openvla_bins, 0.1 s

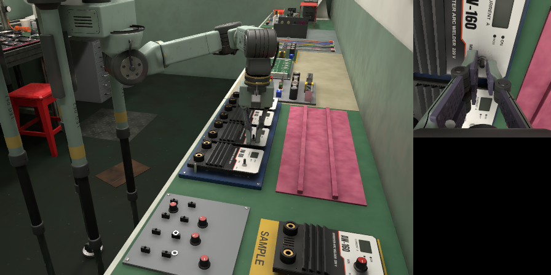R 127 -4 923, 0 89 45, 99 6 -13, 10. Base. Camera 1264, 0 -89 -45

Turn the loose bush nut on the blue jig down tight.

127 128 129 127 168 148 20 128 128 128
